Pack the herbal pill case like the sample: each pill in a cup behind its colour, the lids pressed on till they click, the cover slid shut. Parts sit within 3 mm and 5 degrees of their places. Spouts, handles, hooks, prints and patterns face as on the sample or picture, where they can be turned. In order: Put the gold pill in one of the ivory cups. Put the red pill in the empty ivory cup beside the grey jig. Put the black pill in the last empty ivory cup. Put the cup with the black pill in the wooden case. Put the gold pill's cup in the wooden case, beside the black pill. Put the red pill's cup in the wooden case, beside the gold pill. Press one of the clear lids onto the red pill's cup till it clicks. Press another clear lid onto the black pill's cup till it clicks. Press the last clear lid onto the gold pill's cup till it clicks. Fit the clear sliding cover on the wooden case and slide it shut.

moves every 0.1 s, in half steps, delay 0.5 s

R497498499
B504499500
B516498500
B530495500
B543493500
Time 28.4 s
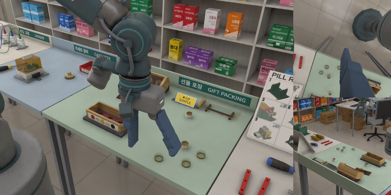C532 R489606365500600500412501547090e406499382

B552492500
B556491500
B555491500
B549492500
B539494500
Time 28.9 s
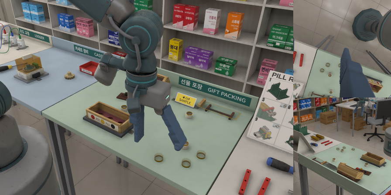C532 R494606372501600500412501547090e410499388

B525496500
B511498500
hold
hold
hold
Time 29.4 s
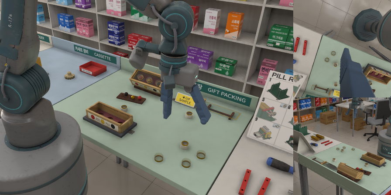C532 R512606396500600499412500547090e427499410

hold
hold
hold
hold
R497502499
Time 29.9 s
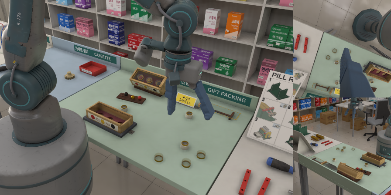C532 R514606398500600500412500547090e431499416

R497516499e502518499
R497532499e502536499
R496544500e502544499
R497544499e504542498
R497540499e502542499
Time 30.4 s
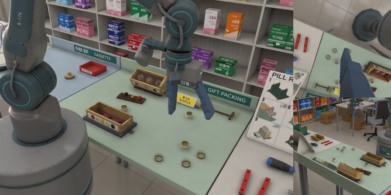C532 R514606399500600499412500547090e431499416

R497526499e498538501
Re498522501
hold
hold
hold
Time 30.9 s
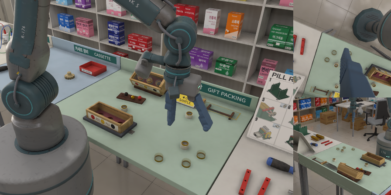C532 R514617399500600500412500547090e432507416

hold
R492506517501498502460
R487512536499496503460
R482522563498500501460
R479528581497506499460
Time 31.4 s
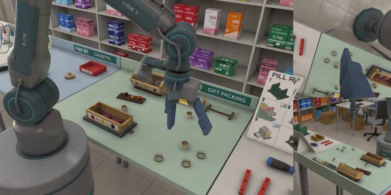C532 R514619399500600499412500547090e431512416

R476532585497518493470
R480530579496528486500
R481524567500534485500
R486520558502534484500
R486518554504534483500
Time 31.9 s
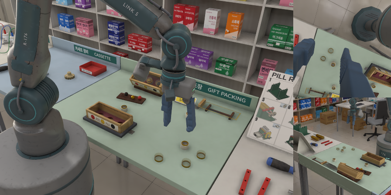C532 R512623409499600498412500547050e431512418

R486518554505534482500
R486518554510534483500
R487518556512534484500
R487518556513534485500
R486518554516532486500
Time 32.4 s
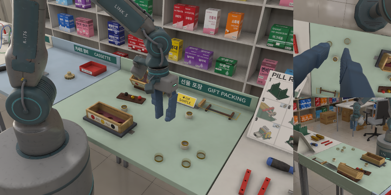C532 R508631428510599495429511569029e426511423

R486518554519530488500
R485516555519530489500
R486516554520532491500
R486518554522532490500
R486518552523530492500
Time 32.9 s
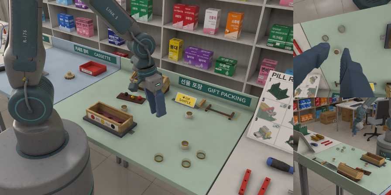C532 R504637443524597498456512589029e422510425

R486516552524528496500
R486516552525528498500
R486516552525530498500
R485516550526528500500
R485518550527528501500
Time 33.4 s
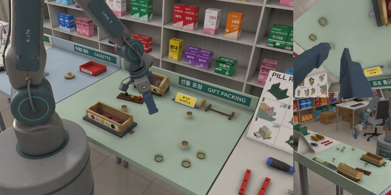C532 R501642458534594507485498599029e422510428

R487516549528528503500
R487516549526526504500
R484518548527526506500
R484516548527526508500
R484514548528524510500
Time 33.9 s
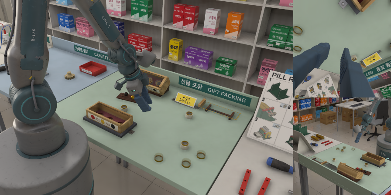C532 R498647472538590519512475596029e425511432

R486514548526524510500
R485516546527524512500
R487514545527524512500
R486514543526524515500
R488512542524524516500
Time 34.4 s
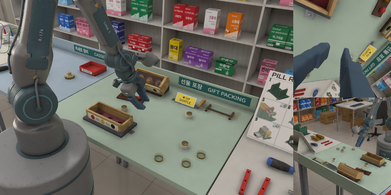C532 R495651486539586532537454581029e431513438

R488512542525522517500
R487512541527522517500
R487512541525522517500
R487512541524522520500
R487512541524520520500
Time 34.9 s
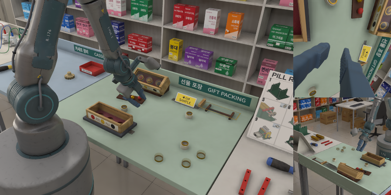C532 R492656498537582543560443556029e437516445

R487512541524520520500
R488512542525520522500
R486514543526518524500
R484516548524516525500
R482518558522516525500
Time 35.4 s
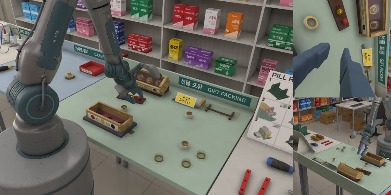C532 R489660510533577554579446528029e442521453

R479522572521510523500
R478526579520504520500
R481522565512500512500
R485512541506496504500
R493502518
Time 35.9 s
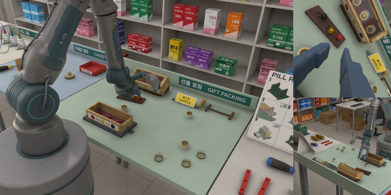C532 R485665523527571565593462502029e449527461

R497500503
hold
hold
hold
hold
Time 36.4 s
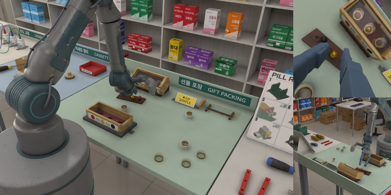C532 R481670539520566573597475497029e452536473

R497496499
R497494497
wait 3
R501508506
R502520510
R504528514
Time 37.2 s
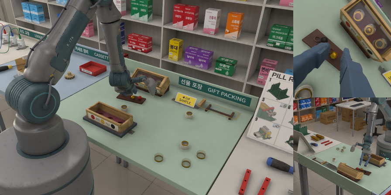C532 R480670539520566573597474497029e452536474

R505528515
R504524514
R500518511
R498510505
R496502500
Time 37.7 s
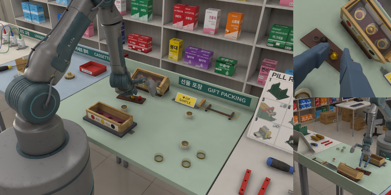C532 R481672541520566573597474497029e453538476

hold
hold
R497502497499500498489
hold
hold
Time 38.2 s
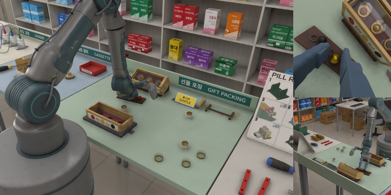C532 R482678544520565573597474497028e455544480

hold
R497498499500500500500
hold
hold
R498484495
R500466489
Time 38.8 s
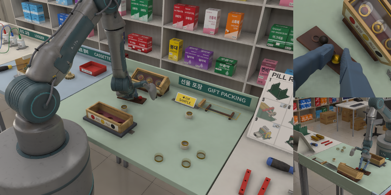C532 R482679544520565573597474497020e455544481

R516450478500502500500
R537448464500506500500
R562462458503516501500
R579478457504526500500
R585490459506532499500
R583494459506534499500
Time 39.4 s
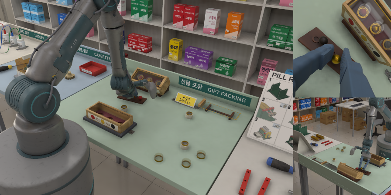C532 R482676543520566573597474497020e454541478

R582496458506536499500
R584496457506538499500
R584496457506538499500
R582498458506536499500
R582498458504536500500
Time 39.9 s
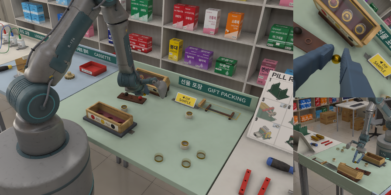C532 R499667533532564570595475479020e457536468

R582496458504538500500
R582496458506538499500
R582498458506536499500
R580502458504528500500
R571504462502518499500
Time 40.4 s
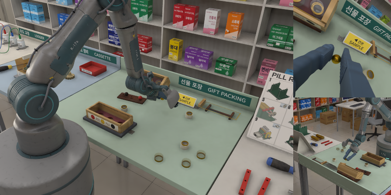C532 R522667522553560560583479448020e464539465

R553508470
R531508482500504500500
R512504493
hold
hold
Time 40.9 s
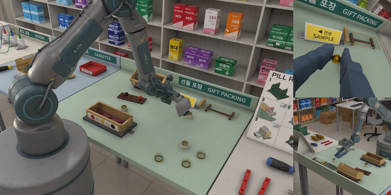C532 R545667511569558544562483424020e470543462

hold
hold
R492508492
R487518486
R490524487501500497500
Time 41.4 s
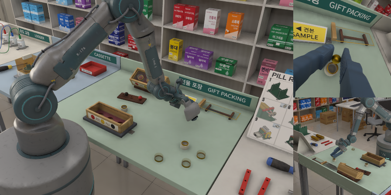C532 R554670507571558541559483421020e474546460

R492522492
R494514496
R497500499500500500506
hold
R497496499
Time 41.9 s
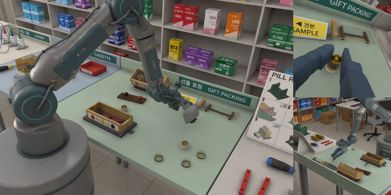C532 R553672505571558541559483421020e475547461

hold
hold
hold
R489486496
R476476495500498500503
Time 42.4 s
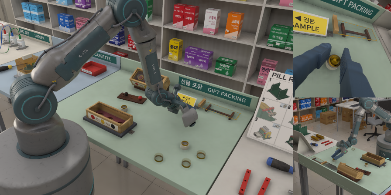C532 R552675504571557541559483421026e477549461

R453474507
R433478523500498500500
R417486539500496500500
R407492547500492500500
R404496551500490500500
R404496551500490500500
R405496552500492500500
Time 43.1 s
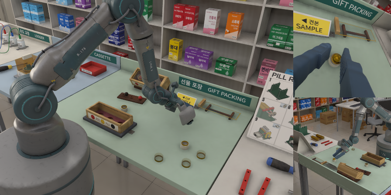C532 R549672504571557542560483422026e474546461

R403498553500490500500
R403498553500490500500
R404498551500490500500
R412498547502492499500
R423500543500494500500
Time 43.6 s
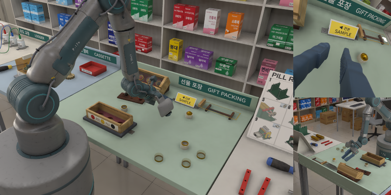C532 R525670515568557545564483425029e462541471

R443504534
R465504524
R485504511
R496500502
hold
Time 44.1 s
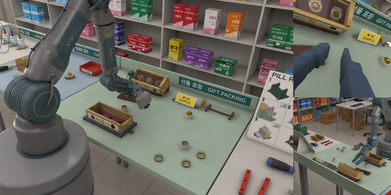C532 R499670529565557551570483430029e446540483

hold
R505504502
R511514506
R517522510
R517522510
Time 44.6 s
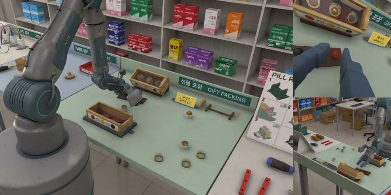C532 R488672536564557552571483432029e440541488

R514520507502500499500
R510516507
R502508505
R497500503
hold
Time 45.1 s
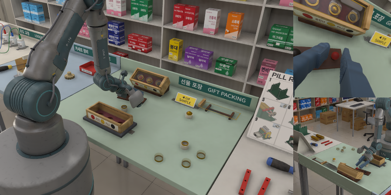C532 R491675538563557552571483432029e442544490

hold
R499498498500500500489
hold
hold
hold
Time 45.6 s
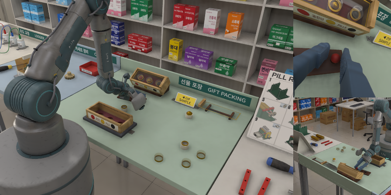C532 R493678540564557552571483432029e444548492

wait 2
R496484495
R491472489498502501500
R482472479496512502500
R477480468493522503500
R473486464488530503500
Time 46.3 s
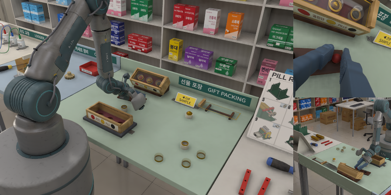C532 R493678540564557552571483432020e444548492

R472488462486532504500
R470492461486532504500
R472492462488530503500
R477494468493522503500
R482494475495514502500
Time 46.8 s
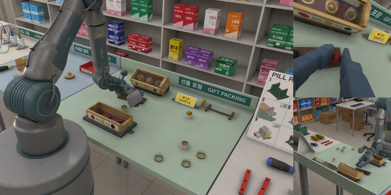C532 R490674536567559545565482427020e438543490

R488496483
hold
hold
hold
hold
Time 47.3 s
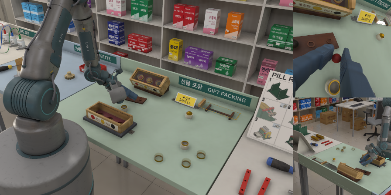C532 R482672526574565520545475414020e428539490

R490498487
R477500473
R467504464
R466508462
R476514471
R486516482
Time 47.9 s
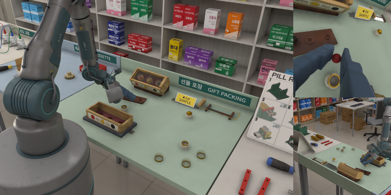C532 R481672524574566517542474413020e426538490

R494510492
R498502496500500500505
hold
hold
hold
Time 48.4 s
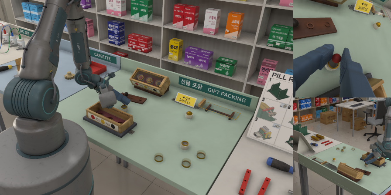C532 R474674517574565517543474413020e423538491

hold
hold
hold
hold
R501498497
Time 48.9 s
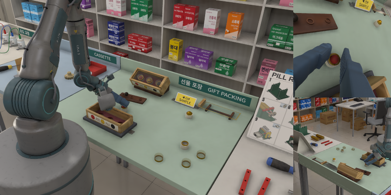C532 R473676516574565517543474413025e422540492

hold
R501498497
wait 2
R495488498
R487478501502500499503
R484474522504500498500
R484478548505498498500
R489486575511498495500
R492492591514498492500
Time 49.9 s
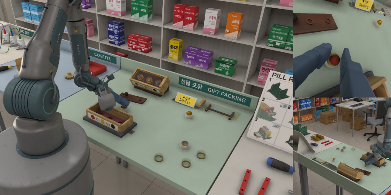C532 R473675516574566517543474413025e423540492

R494496592514496492500
R497500582513496494500
R501502558
R504506535504498498500
R504502514
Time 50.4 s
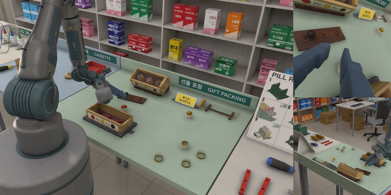C532 R470670528575562521543478412028e418538491

hold
hold
R501498497
R502500499
R507506501
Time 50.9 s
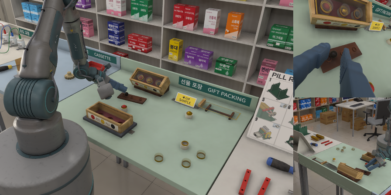C532 R469672546577557527543483412028e415544498

R512512503
R517518504
R518520505
R517520504
R512516501
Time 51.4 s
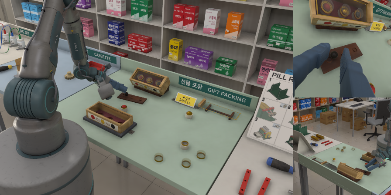C532 R469672546577557527544483412028e416545498

R504508500
R501500502
hold
hold
R499498498500500500490
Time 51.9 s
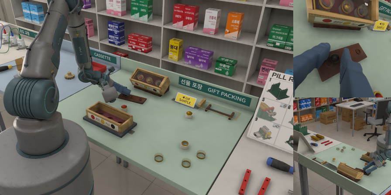C532 R474678548577557527544483412028e419550502

hold
hold
hold
hold
hold
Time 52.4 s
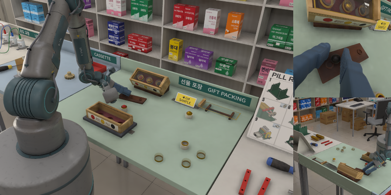C532 R474678548577557527544483412028e419551503

R498484495
R497470488
R512464467
R530468443
R545476428
R551484421
R555488417502500499500
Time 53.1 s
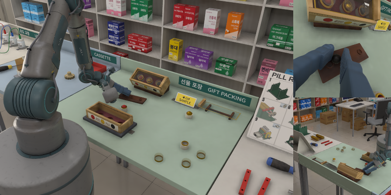C532 R474677548577557527544483412020e419550502

R559492411
R563494409500500500500
R563496409
R563496409
R563496409
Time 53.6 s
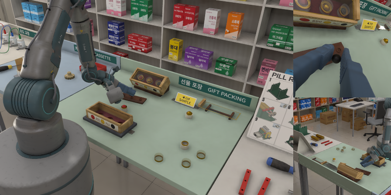C532 R482671534577557527544483412020e426542493

R563496409
R561496410
R561498410500500500500
R562498412
R561496410
